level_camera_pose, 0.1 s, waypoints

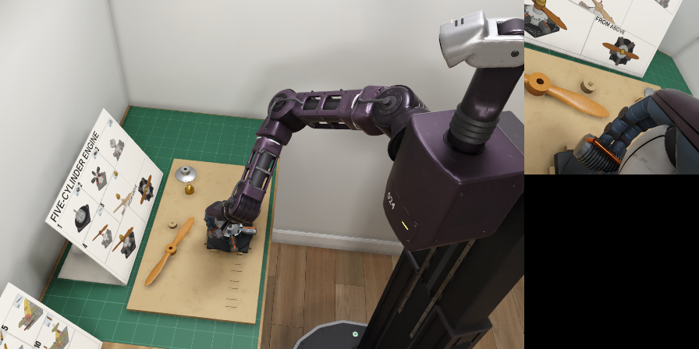R -72 1070 785, 0 100 0, -69 0 73, 19, tips 13 22 104, 20 54 105, 5 54 105, -8 35 47, -18 35 43. Base. Camera 1179, 4 73 68, 100 -5 0
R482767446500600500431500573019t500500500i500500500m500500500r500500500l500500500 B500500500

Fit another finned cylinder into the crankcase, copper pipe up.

R480771452500600501446499584005t501516496i499493498m499493497
